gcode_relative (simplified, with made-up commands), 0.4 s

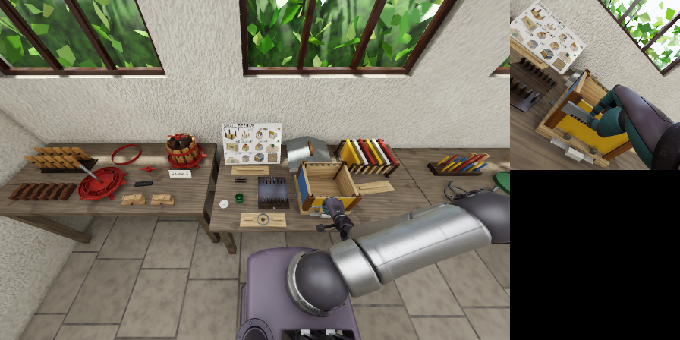R 403 -200 965, 43 -4 -90, 90 3 43, 0, tips 17 38 124, 17 52 126, 6 46 62, -10 43 56, -22 42 51. Base. Head 0 52. Camera 16 151 1760, 61 0 -79, 0 -100 0

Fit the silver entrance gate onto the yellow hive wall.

G91 G1 X3.7 Y-53.2 Z-53.0 A-0.8 B-7.2 C0.3 S0.1
